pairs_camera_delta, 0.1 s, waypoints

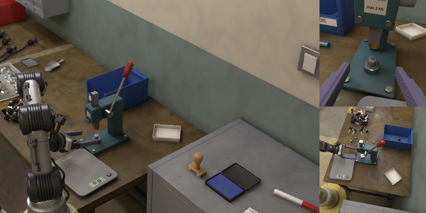R -278 118 1851, 58 -5 82, 77 37 -52, 74. Camera 1186, 3 -84 -55

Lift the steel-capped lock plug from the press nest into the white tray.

position x=+3 y=+0 z=+4 rotation rx=+0.1 ry=-0.1 rz=+0.3 grip=-34
